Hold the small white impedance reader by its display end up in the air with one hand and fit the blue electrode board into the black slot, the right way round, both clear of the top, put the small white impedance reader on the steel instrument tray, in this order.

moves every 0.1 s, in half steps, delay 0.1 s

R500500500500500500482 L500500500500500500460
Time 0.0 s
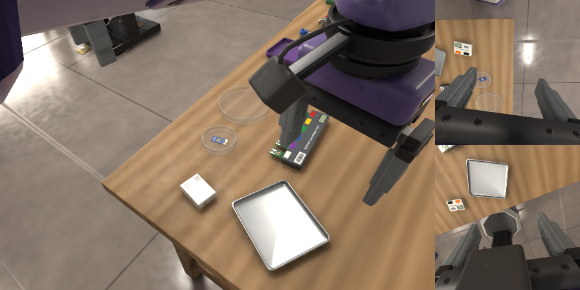C548 R529559295500600500566500425094e476492231 L444559363500600500434500575094e361506349

R492508506502496501500 L508508502500502500460
R480520517506488500500 L519518506500508500460
R465538531513478500500 L534536510500514500469
R451556546520470498500 L550550515500520500500
R442566554523462499500e520500477 L561562518500526500500
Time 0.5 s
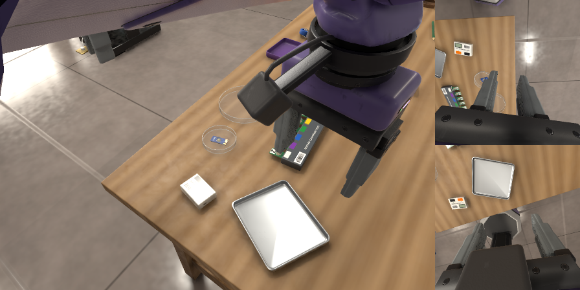C548 R526563298500600504571503430076e476492230 L447562364500600500437500578033e364506350

R437570556525460499500e530504478 L567568520500528500500
R437570556525458499500 L567572520501530498500
R440570553526458497500 L567572520501530498500
R441568551526458497500e548520485 L565574520501532498500
R441566549526458497500 L565574522501534498500
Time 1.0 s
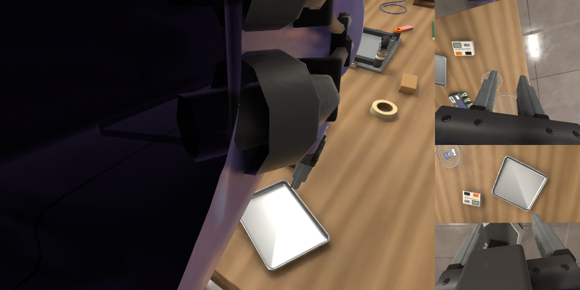C548 R514577309498598520588511453076e480493227 L460576368500600500453500588033e377512353

R446564548527458500500 L565574520501534498500e567554514
R449564545527456500500 L563574519501534498500
R451562544527456500500 L561574518501534498500
R452560540526456497500 L557572519501536498500
R453558538526458497500 L551570517501536498500
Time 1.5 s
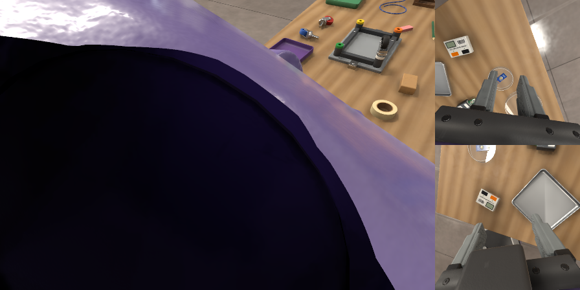C548 R504590318491593535597516484076e490499226 L473590372500600500475500597033e390522355

R456558535525458499500 L550568515501536498500
R461556532525458499500 L547566512501534498500
R464556531525458499500e565572499 L544566513502534499500
R467554528528458498500 L540564512502534499500
R467552526527458500500 L536562511500536500500
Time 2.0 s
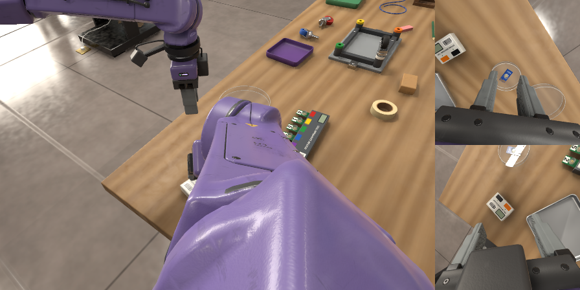C548 R495601325480586546598515515076e500509228 L482604374500600500499500600033e402532354

R470550522525458499500 L533560510500536500500e539556489
R471548520525458499500 L529558509500536500500e533558489
R473548519526458497500 L527556508501534498500e531552488
R476546516526458497500 L523554507501534498500
R479548513525458499500 L519554508502532499500
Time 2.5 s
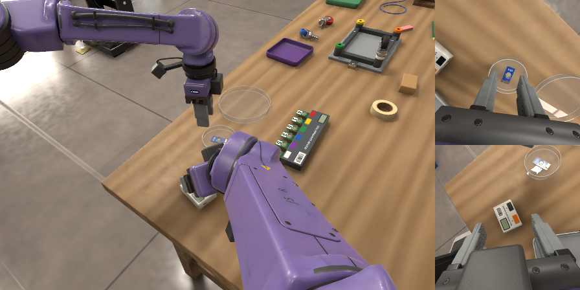C548 R489612330465577553588507548076e513529227 L489617376500600499525501597033e411545351

R482548511525460499500 L517558505502530499500
R485552508519470499500 L513558504500522500500
R489554507513482500500 L510552503
R493544504 L504538501
R495528503 L502520501
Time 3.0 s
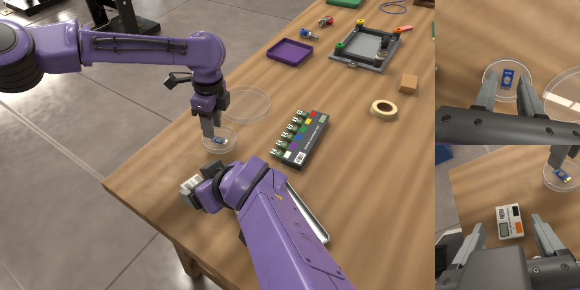C548 R486621332455571554577500564076e516543227 L492627377500600499538501592033e415551348

L500508500502500499500
hold
hold
hold
hold
R501504498 L500504500
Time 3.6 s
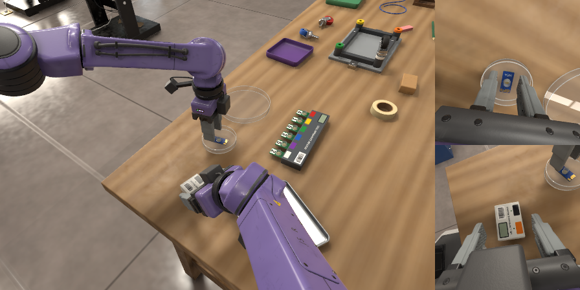C548 R486623332455571554577500564076e516546228 L492628377500600500539500592033e416553348

R501508498 L502508501
R501512498 L502510501
R502514501 L501512502
R502514501 L502512501
R502514501 L502512501498498499500
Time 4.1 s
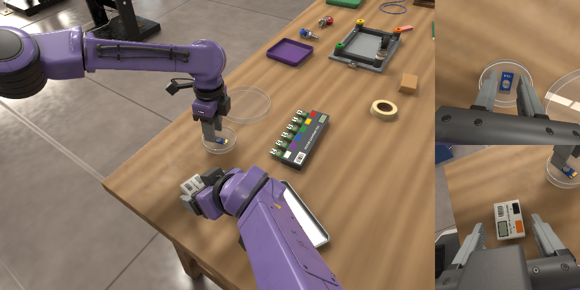C548 R486625332454571554577500564076e516547228 L492630378500600500539500592033e416554347

R500514500 L502512501
R500514500 L502512501
R500512500 L500512500500500500500
R500512500 L500512500
R500512500 L500510500
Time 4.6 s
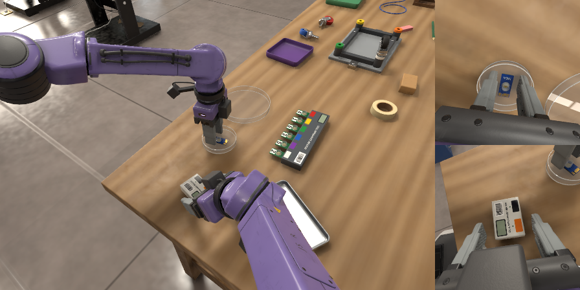C548 R486628332454571554577500564076e516549229 L492632378500600500538500593033e417556346

R500514500 L500508500
R500514500 L500506500
R500512500 L500506500
hold
L500504500
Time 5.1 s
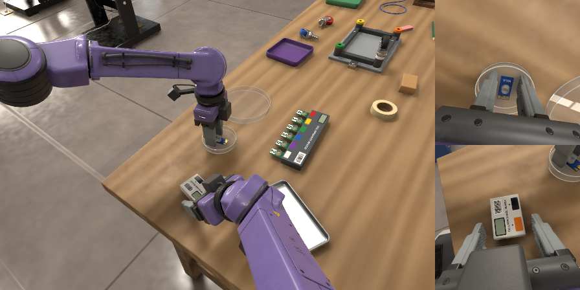C548 R486631332454571554577500564076e516551229 L492634378500600500538500592033e418557346

L500506500
L500508500
L500500500
hold
hold
hold
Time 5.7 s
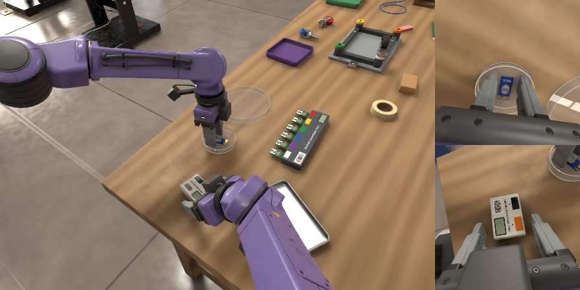C548 R486631332455571554577500564076e516551229 L492634378500600500538500592033e418557346

hold
hold
R500500500500500500460 L500500500500500500467
R500500500500500500460
R500500500500500500460 L498502499
R500500500500500500490
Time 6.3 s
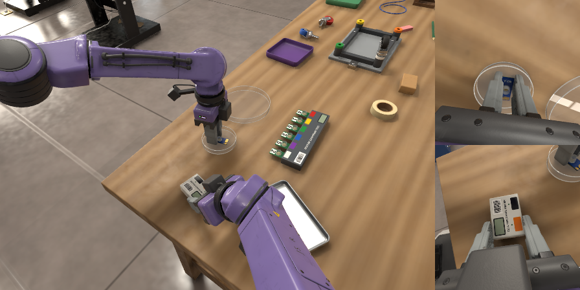C548 R486631332455571554577500564049e516551229 L492634378500600500538500592019e418557346

R500500500500500500490
R500500500500500500490 L500502500
L500500500
R500488500 L501482498
R501472498 L502458494500502500500
R503458497500494500500 L503440489500514500500
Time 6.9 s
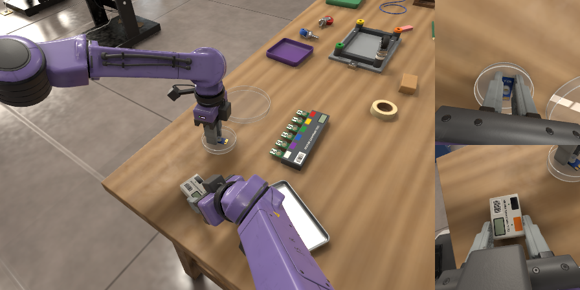C548 R486631332454571554577500564049e516551229 L492634378500600500538500592019e418556346

R504452493500486500500 L504436480500530500500
R505454491500478500500 L504442472500542500500
R507460490500472500500 L508446467500550500500
R510464488500470500500 L509452463500550500500
R510468486500470500500 L508456459499552502500
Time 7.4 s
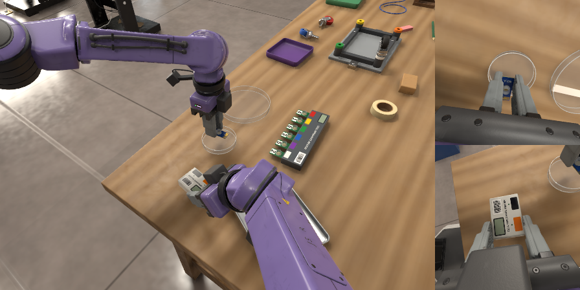C548 R487622331450571550570500571049e516548228 L493622374500600500555500583019e415549348

R513468485500470500500 L510460453499552502500
R515470484499468502500 L511464449500552500500e498484501
R518470482499468502500 L512468445500552500500e496488501
R520472481500468500500 L511472443498552499500
R521474479500470500500 L510476440498552499500
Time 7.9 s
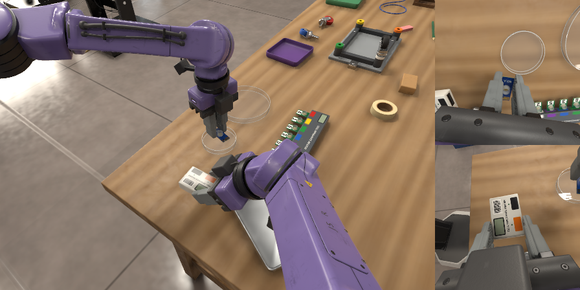C548 R490616328440571538553500585049e516548229 L495614365500600500581500559019e414544348

R523476478500470500500 L510478438500552500500
R526478476500470500500 L511480436500552500500
R528478475500468500500 L511484436500552500500
R533480474500468500500 L509488436499552502500
R535482473500468500500 L506490437500552500500
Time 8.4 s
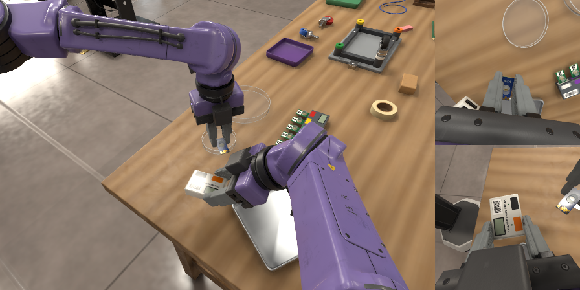C548 R495612323434571524534500594049e515547232 L497610352500600500596500526019e415541348

R536484471500470500500 L506490437500550500500
R538484470500470500500 L504492439498548499500e505504497
R535486473500476500500 L502494438498536499500
R532488476 L499496439500522500500
R524494484 L499498454500510500500
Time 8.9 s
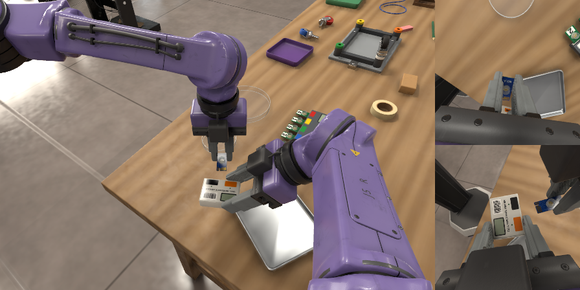C548 R502608318430571510514500599049e512547236 L498608340500600500600500493019e416541346

hold
L500500487
hold
hold
hold
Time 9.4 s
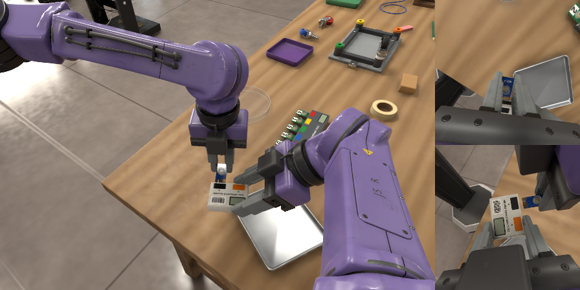C548 R505607316430571508511500599049e512547237 L498608334500600500599500489019e416540346

L501498498
L501498496
L502498494
hold
L500500492
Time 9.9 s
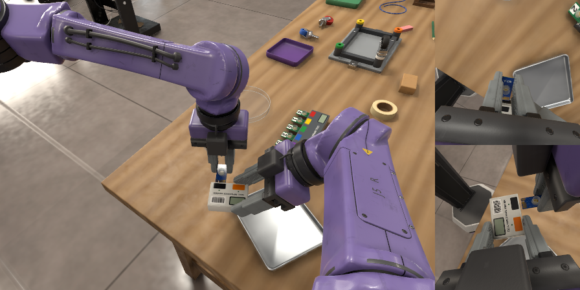C548 R505608316430571508511500599049e512547237 L499608333500600500599500489019e417540345

L499500489
L498500487
L498500487498498499500
L498500487
hold
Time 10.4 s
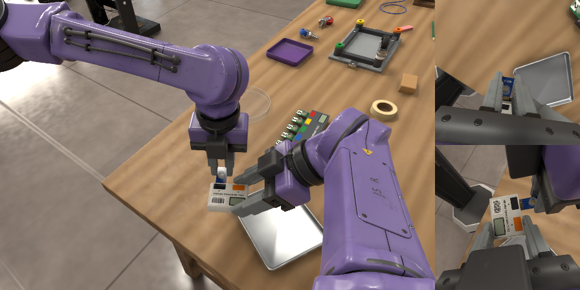C548 R505608315430571508511500599049e512547237 L498608332500600500599500489019e417540345

hold
hold
L499498489
L496498484496500501500
L496498480
L496500480494498500500
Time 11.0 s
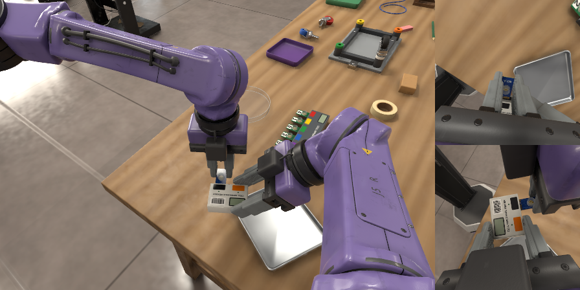C548 R505607315430571507510501599049e512547237 L498608331500600500599500490019e417539345

hold
L498500485
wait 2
L499498483
L499498481
L498498480494500500500
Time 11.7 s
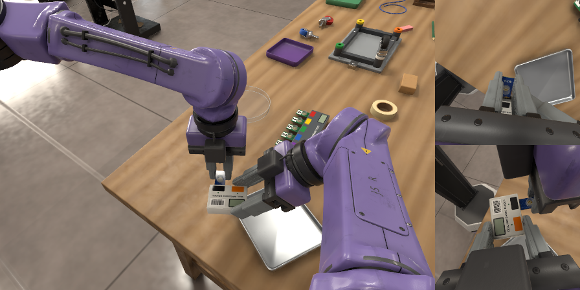C548 R505608315429571506509501600049e512547237 L498608330500600499600500491019e416539345

L498498479
L498500485494498500500
hold
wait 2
L502498494498502501500
L501498502500504500500
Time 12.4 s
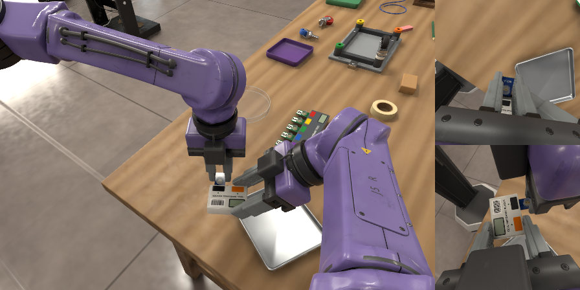C548 R505608315429571506509501600049e512547237 L498609329500600499600499492019e416539345

L503498509
R500498506502504501500 L503498511502504499500
L503498511
hold
L500500506
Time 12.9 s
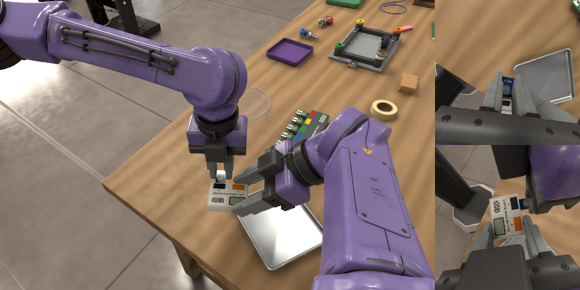C548 R505607316430571508511500599049e512547237 L498608330501600500599499489019e416539345

R499500498
hold
hold
L499500504500500500510
L499500504500500500506
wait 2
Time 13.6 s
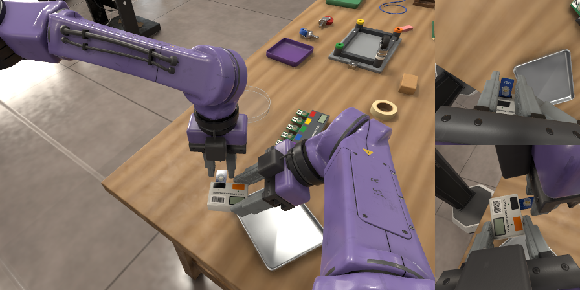C548 R505607316430570508512500599049e512547237 L498608331501600500599499489025e416539345

L500492500
L498478501
L494456507e490484505
L487438517e480476511
R514502496500504500500 L479428529e473470515
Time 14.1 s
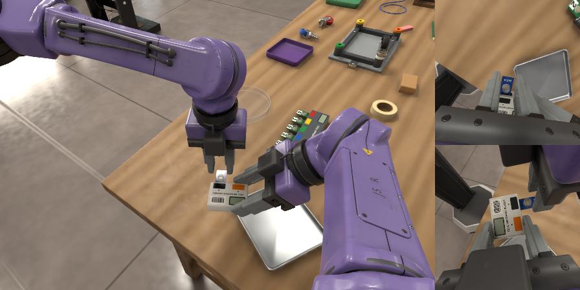C548 R505607316429570508511500599049e512547237 L498604331501600500599499489025e416538346

R536508492500512500500 L471428541e465468519
R565520484500524500500 L464434550e458470523
R588536478500536500500 L460442555e455474524
R595554476500544500500 L457448560e453478525
R587570480500548500500 L454454563e450484527
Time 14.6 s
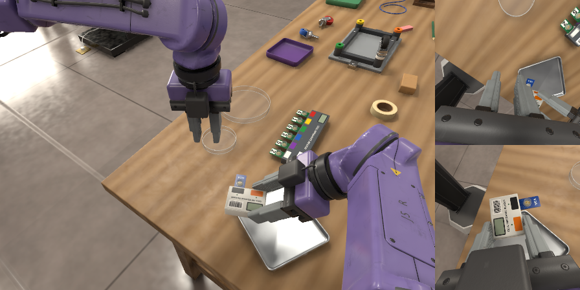C548 R515611313431570517524500597049e514549234 L492591340501600500599499489025e409532350

R565576486500544500500 L455462560
R540570493500532500500 L464472552
R520552498500520500500 L475482534
R508530500 L486490519
R504514499
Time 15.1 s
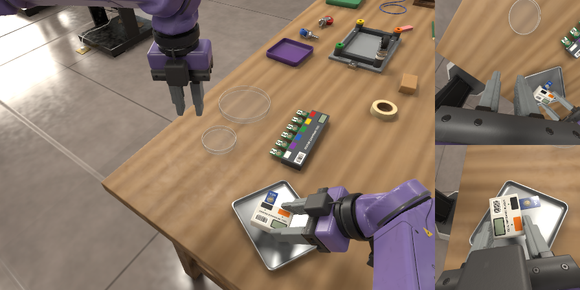C548 R525624311437570533547501588049e517556228 L484585350501600500599499489025e400529354

hold
hold
hold
R498506499
R500514500
R500522500502500499500
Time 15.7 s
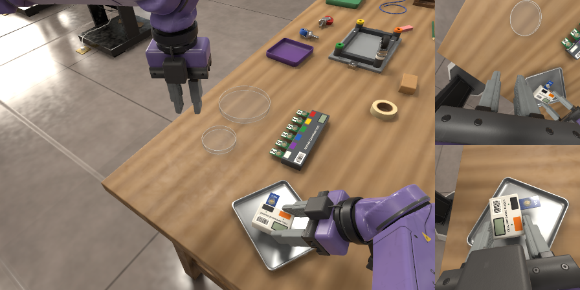C548 R526626311437570533548501588049e517557227 L484584351501600500599499489025e400529354

R500524500
R498520499
R498514499
hold
hold
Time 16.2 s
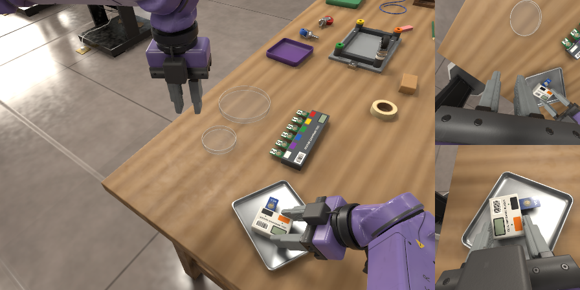C548 R526630311438570534548499588049e516560228 L484584351501600500599499489025e400529354

hold
R500502500500500500515
hold
hold
hold
hold
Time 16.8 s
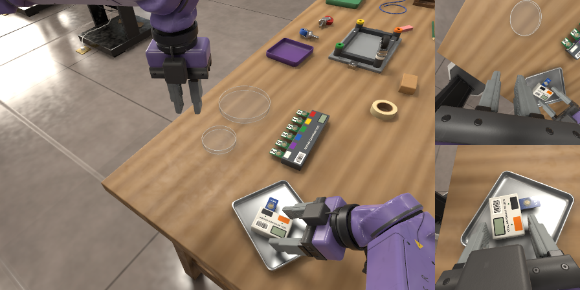C548 R526630311438570534548499588064e516560228 L484584351501600500599499489025e400529354

hold
R500496500
R500476500
R499450498
R498418491
R498392485
R497378476
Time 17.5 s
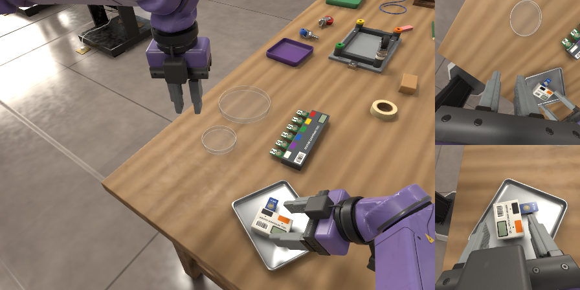C548 R526622311438571534548499588064e517556226 L484585351501600500599499489025e400529354

R497376470
R497394470
R497420476
R496452484
hold
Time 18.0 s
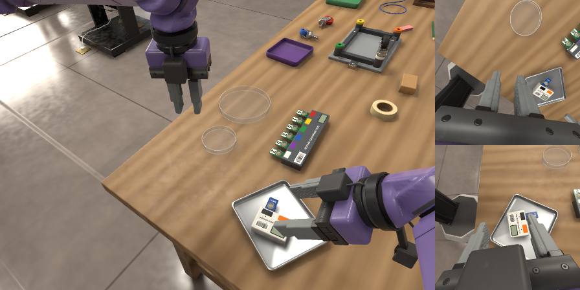C548 R525601306438571534548499588064e519544216 L484584351501600500599499489025e400529354

hold
hold
hold
hold
hold
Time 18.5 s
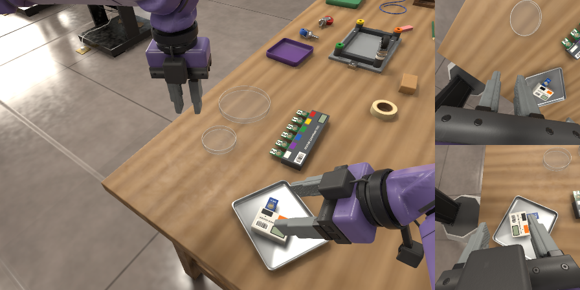C548 R525599305438570534548499588064e520542214 L484584351501600500599499489025e400529354

hold
hold
hold
hold
hold
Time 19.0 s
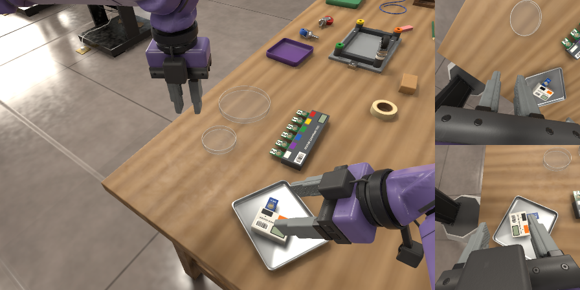C548 R525599305438570534548499588064e520542214 L484584351501600500599499489025e400529354

done
